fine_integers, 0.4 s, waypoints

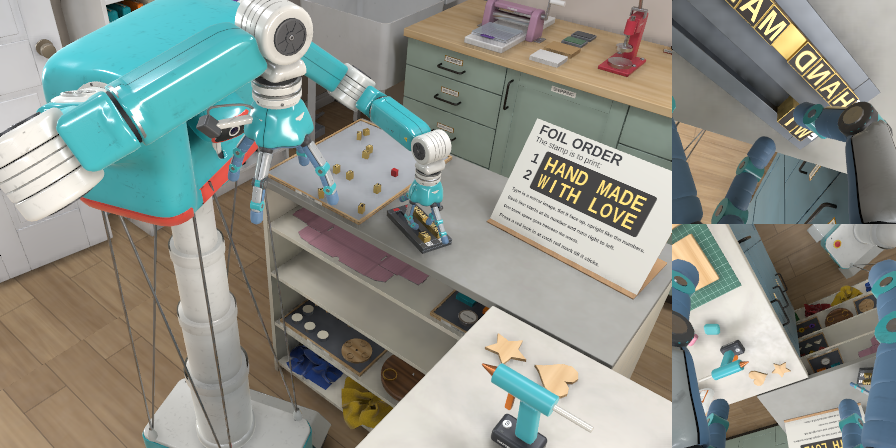R 381 -300 523, 0 0 -100, 0 100 0, 126, tips 0 -73 123, 72 0 123, 0 72 123, -72 0 123. L 456 299 59, 0 -1 -100, 67 74 0, 22, tips 0 18 123, 96 0 109, 0 -18 123, -96 0 109. Base. Camera 699 -923 990, -29 74 -61, 93 36 1
38102,-30005,52340,-41,-31386,-18,12610,0,-7257,12321,7239,0,12327,0,7240,12327,-7240,0,12327,45601,29889,5869,11268,29272,-104,2240,0,1797,12296,9597,0,10883,0,-1783,12326,-9609,0,10871,0,0,0

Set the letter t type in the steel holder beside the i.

38062,-29977,52359,-41,-31393,-16,12610,0,-7253,12323,7235,0,12329,0,7235,12329,-7235,0,12329,33663,37437,7088,11517,29157,-67,2657,0,2000,12301,9653,0,10823,0,-2008,12329,-9599,0,10903,4,9,-1
